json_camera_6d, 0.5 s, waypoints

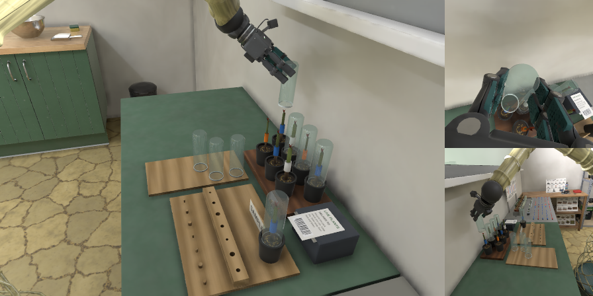R 195 -235 944, 76 62 19, -24 54 -81, 45. Base. Camera 644, 1 -83 -55
{"arm": {"position": [0.195, -0.235, 0.944], "rotation": [0.608, -0.566, -0.557, -0.238, 0.539, -0.808], "gripper": 0.045}, "base": [0.000, 0.000, 0.000]}

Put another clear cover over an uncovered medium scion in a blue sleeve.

{"arm": {"position": [0.194, -0.168, 0.990], "rotation": [0.608, -0.566, -0.557, -0.238, 0.539, -0.808], "gripper": 0.043}, "base": [0.000, 0.000, 0.000]}
